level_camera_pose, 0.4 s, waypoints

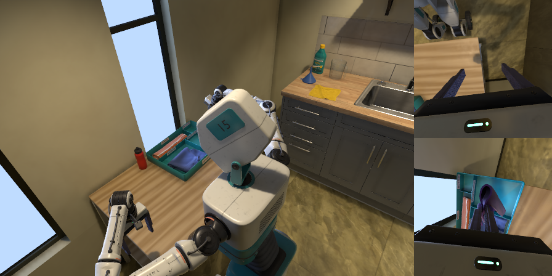R -58 913 1361, -35 90 26, 71 44 -55, 9. L -344 940 548, 0 100 0, -63 0 -78, 110. Base. Camera 1132, -4 62 79, 100 7 0
R486728590465590526571544445009 L414735387500600500437500422110 B500500500

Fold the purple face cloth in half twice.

R486728590465590527571544445006
